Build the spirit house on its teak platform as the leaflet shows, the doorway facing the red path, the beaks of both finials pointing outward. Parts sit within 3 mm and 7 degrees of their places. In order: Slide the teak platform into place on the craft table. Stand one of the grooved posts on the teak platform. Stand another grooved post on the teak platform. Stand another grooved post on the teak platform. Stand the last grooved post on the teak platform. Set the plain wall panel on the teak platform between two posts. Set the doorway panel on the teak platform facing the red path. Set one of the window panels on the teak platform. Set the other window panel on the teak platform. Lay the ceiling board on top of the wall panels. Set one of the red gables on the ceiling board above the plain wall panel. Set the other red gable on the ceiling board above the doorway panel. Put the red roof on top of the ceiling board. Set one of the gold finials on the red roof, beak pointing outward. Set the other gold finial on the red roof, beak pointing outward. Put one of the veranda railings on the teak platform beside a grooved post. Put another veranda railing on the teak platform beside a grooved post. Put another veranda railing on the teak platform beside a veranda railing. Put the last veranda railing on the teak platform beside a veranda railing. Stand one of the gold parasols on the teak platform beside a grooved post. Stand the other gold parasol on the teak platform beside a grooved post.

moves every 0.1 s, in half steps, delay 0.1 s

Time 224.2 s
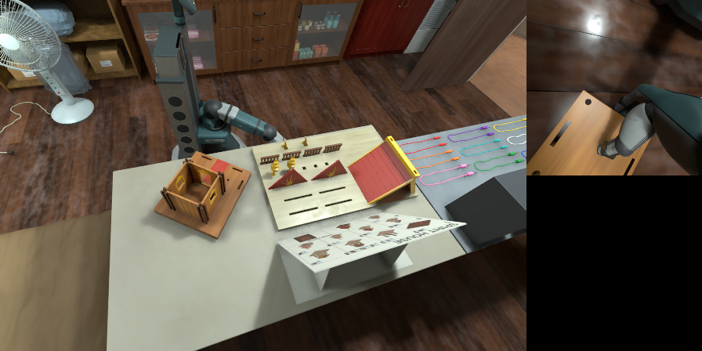C557 R585891475553581476426558533041t510506624i521562626m504563626e529761495

R515464496
R518464495
R518464495i500499499
R521464494i500500499
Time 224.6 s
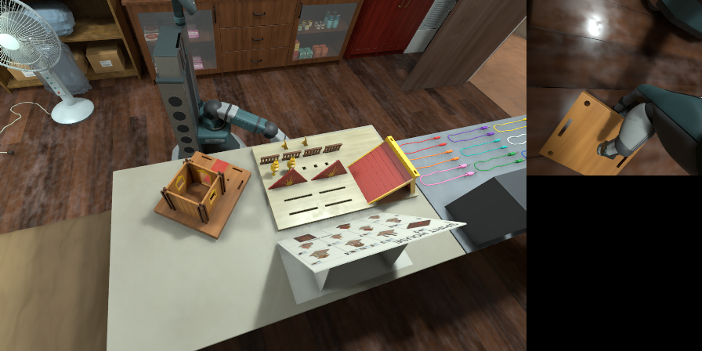C557 R589883474553581476426558533041t510506624i521562625m504563625e531755494

R522466493i500500499m500499500
R524468492m500498501
R526470493
R526474493m500497500
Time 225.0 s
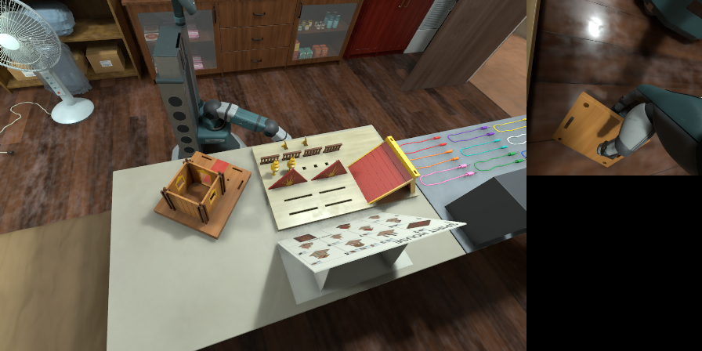C557 R594876473553581476426558533041t510506624i521562625m504562626e531753494

R524478492i500500501
R516486494m500498498
R507494497m500501498
Rm499503499
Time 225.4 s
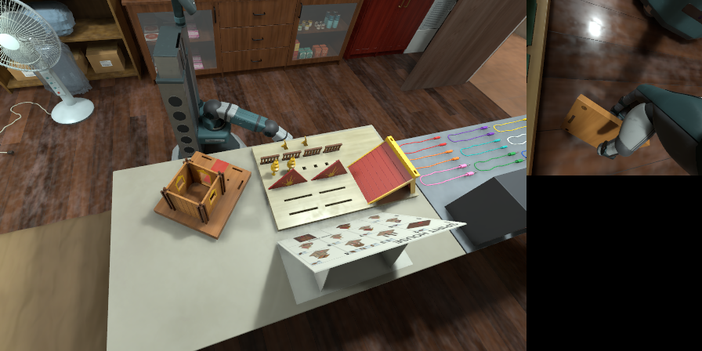C557 R597874472553581476426558533040t510506624i521562626m504561625e531753494

Rm499504499
Rm500502500
hold
Rm501498501
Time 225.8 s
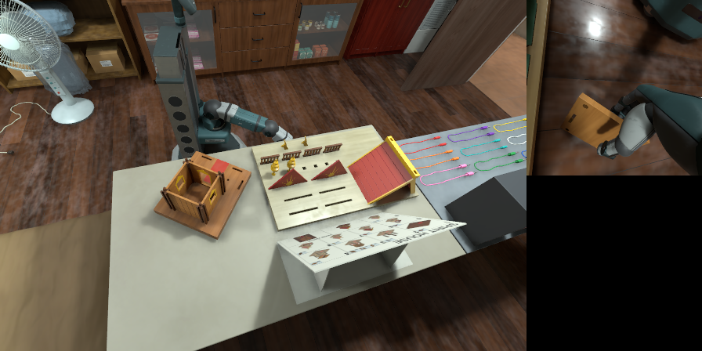C557 R597874472553581476426558533042t510506624i521562626m504564625e531753494

Ri500499499
Rt502514500
Rt501512501m500497500
Rt501512501m500496499
R500500500500502500500t501510501m500496499
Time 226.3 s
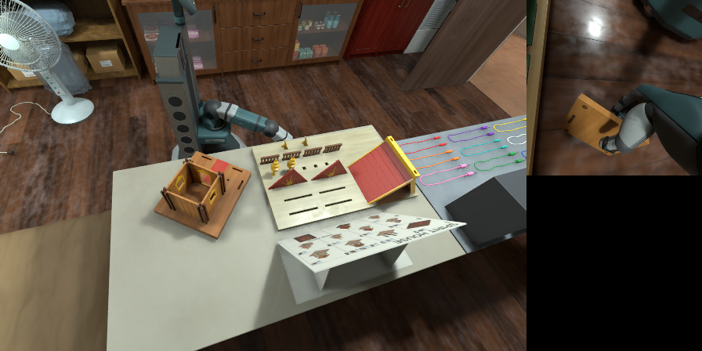C557 R597874472553581476426558533028t511519625i521562625m504561625e531753494

Rt501511500
Rt502512500m499498500
Rt502512499m499500500
Rm499502500
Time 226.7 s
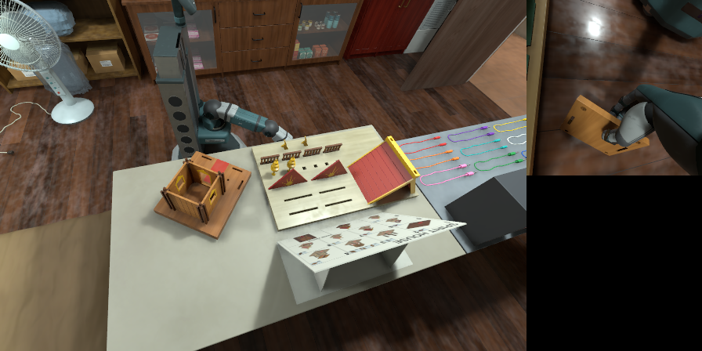C557 R597874472553581475426558534015t513531625i521562625m503560625e531753494

Rm500504500
Rm501504500
Rm502502499
Ri500500501m501500500
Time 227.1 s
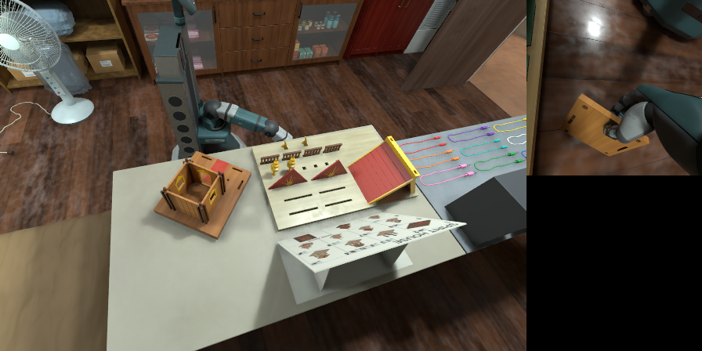C557 R597874472553581475426558534013t514536624i521562625m504565625e531753494

Rm500498500
Rt501504500i500501500m499496500
Rm500495500
Rm500501500
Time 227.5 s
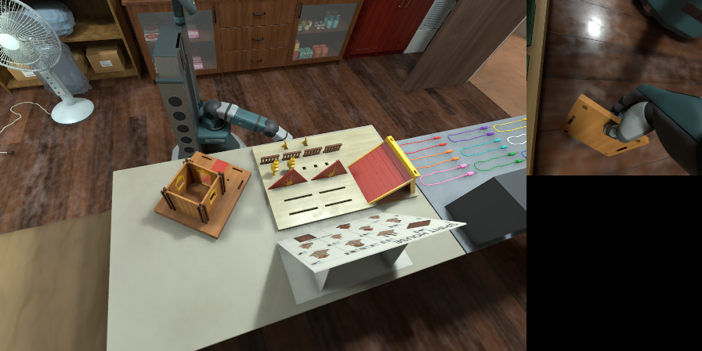C557 R597874472553581475426558534011t514537624i521563625m504563626e531753494

Rt501503499i500496499m500498499
Rt502510496i500491498m500495498
Rt502516493i499486496m500491497
Rt503518493i499487496m500492497
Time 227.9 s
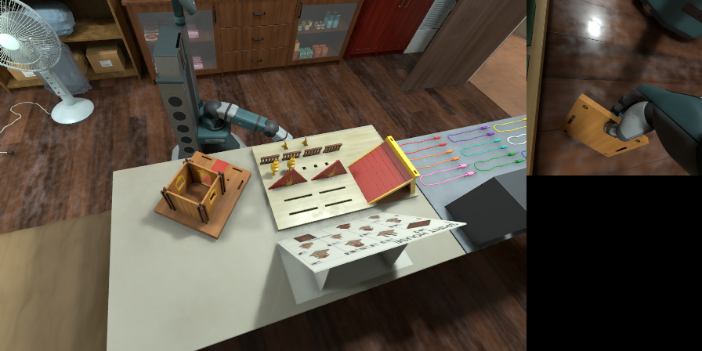C557 R597874472553581475426558534007t514539624i521560625m504562625e531753494

Rt502518493m500492497
hold
R500498500
R500492500
R500486500
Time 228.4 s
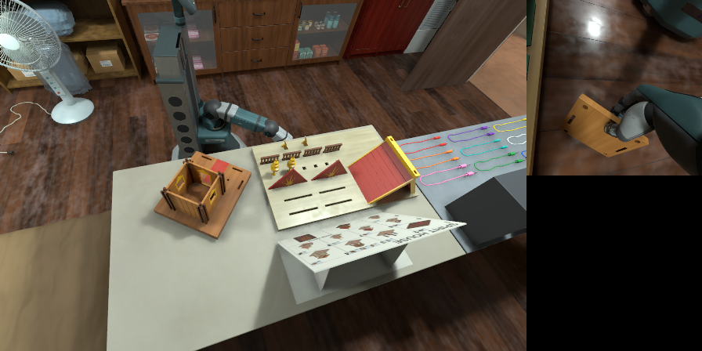C557 R597873472553581475426558534007t514539624i521560625m504562625e531753494

R497478501
R493474503
R488468504
R485466504
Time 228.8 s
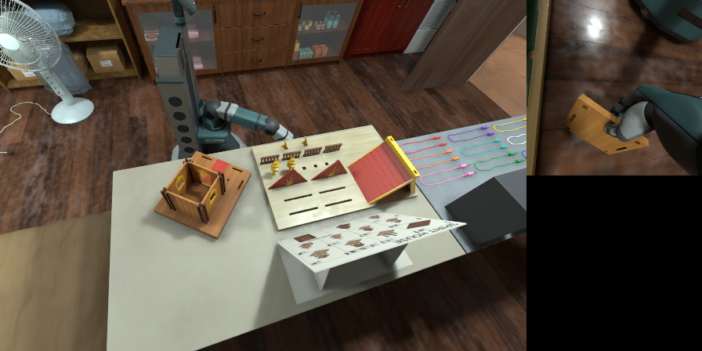C557 R596869472553581475426558534007t514539624i521560625m504561625e531745494

R485464504
R485466504
R485470504
R486476503
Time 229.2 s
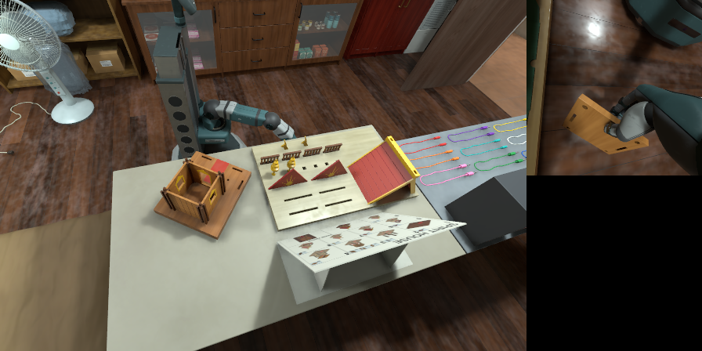C557 R593862473553581475426558534007t514539624i521560625m504561625e531735494

R492484502
R497492501
hold
hold
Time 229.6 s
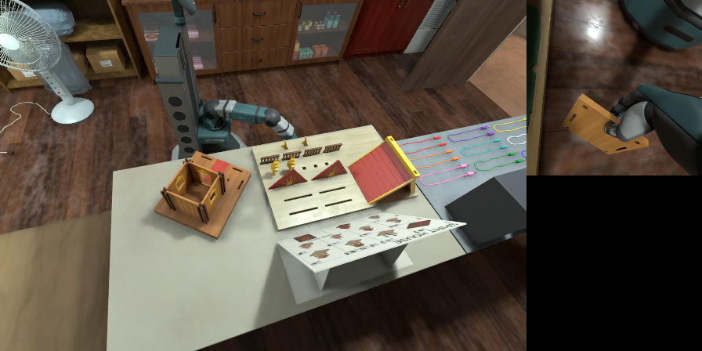C557 R591859473553581475426558534007t514539624i521560625m504561625e531732494

hold
R496488507498516499500
R491478513499532497500
R492474516499538497500
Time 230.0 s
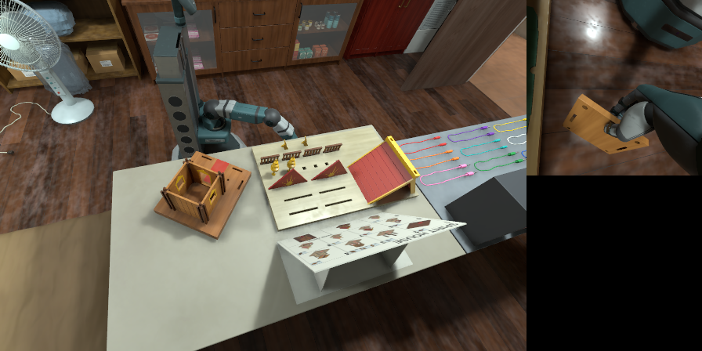C557 R590857475550581469431559542007t514539624i521560625m504561625e531730495

R491476513498538499500
R491474513498538499500
R491474513499538497500
R493476514499538497500
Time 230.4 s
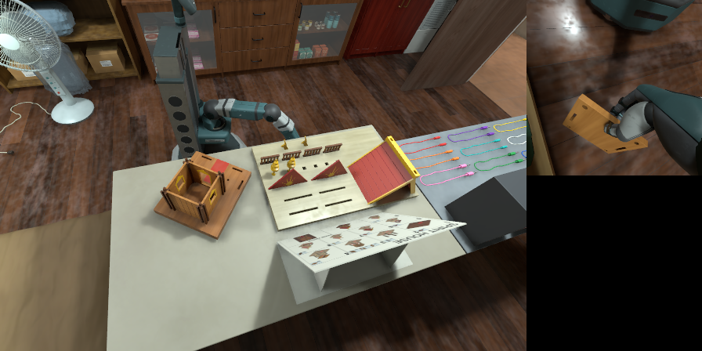C557 R588851477540580455447560560007t514539624i521560625m504561625e530724498

R491476513500538500500
R492474512500538500500
R492476512499536497500
R493476514499536497500
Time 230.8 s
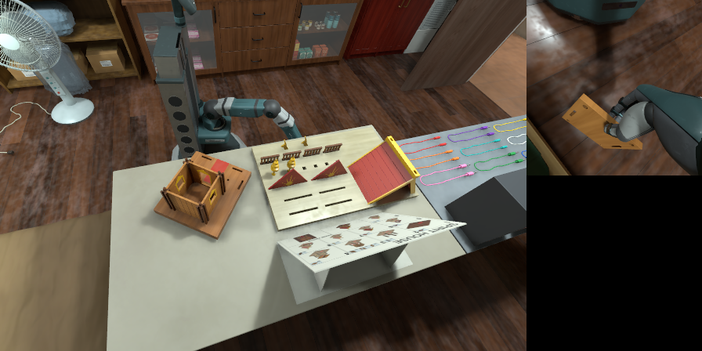C557 R586847479528580446464560571007t514539624i521560625m504561625e529719499

R494476513501538498500
R492476512501538498500
R493476510499538497500
R493476510499538497500
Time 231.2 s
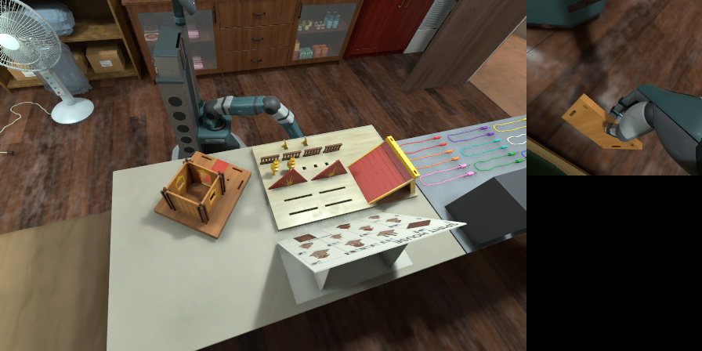C557 R583841482511579440490561579007t514539624i521560625m504561625e528714501

R493474510501538496500
R493474510501538496500
R494474508501538496500
R494474508501538496500
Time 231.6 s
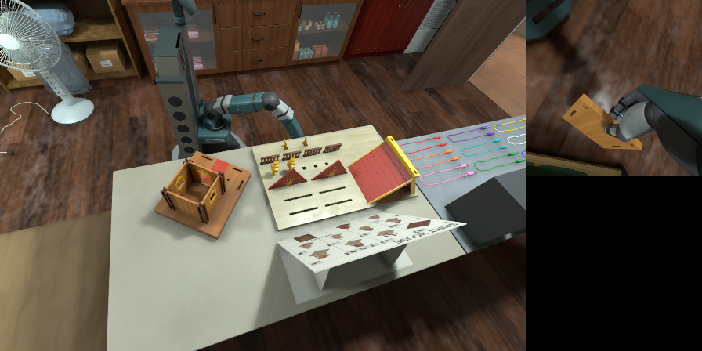C557 R582836484497580440512560579007t514539624i521560625m504561625e526709502

R494472508502536494500
R496472507502536494500
R494472506502536494500t501518493
R495472504503538492500
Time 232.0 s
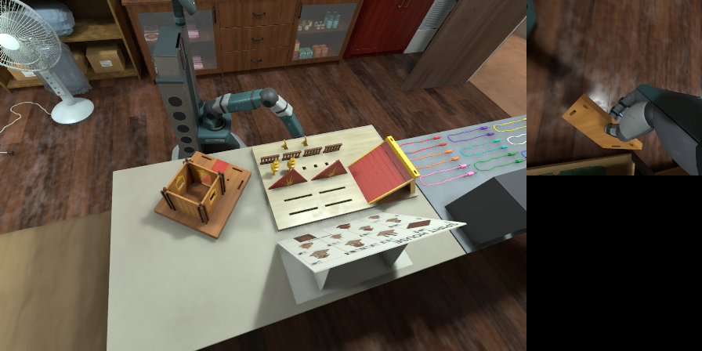C557 R580831486484581443537558573007t514539624i521560625m504561625e523704502

R495472504503538492500
R495470504504536491500
R496470502502536489500
R496470502505536489500
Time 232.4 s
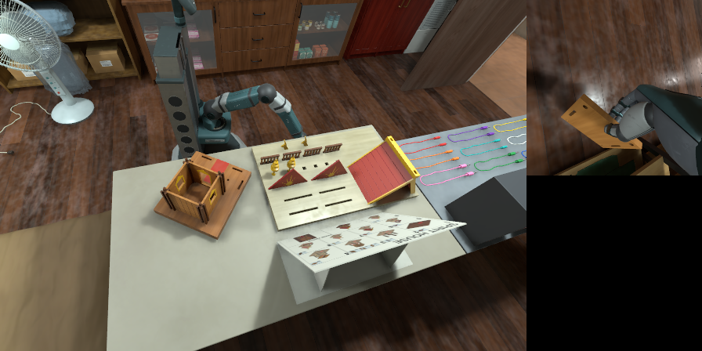C557 R578824487474584452562552558007t514539624i521560625m504561625e520697503

R496468502505536489500
R494468501505536489500
R494470501506534487500
R497470501506534487500
